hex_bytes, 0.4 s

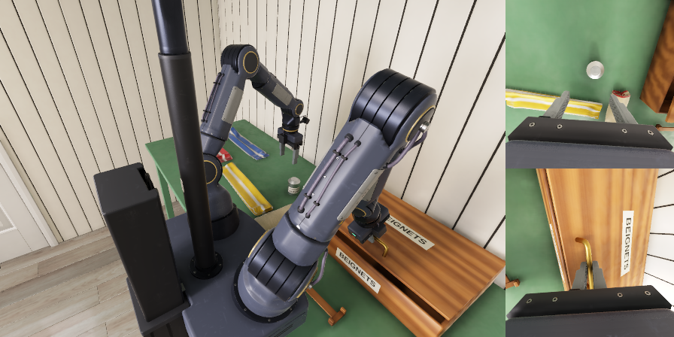R 355 621 577, 42 87 26, 74 -49 46, 10. L 148 598 1007, 0 100 0, 53 0 -85, 75. Base. Camera 794, 0 55 84, 100 1 0

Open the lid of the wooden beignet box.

7FD862797800800800FF07FF7FC801800800800507800800800
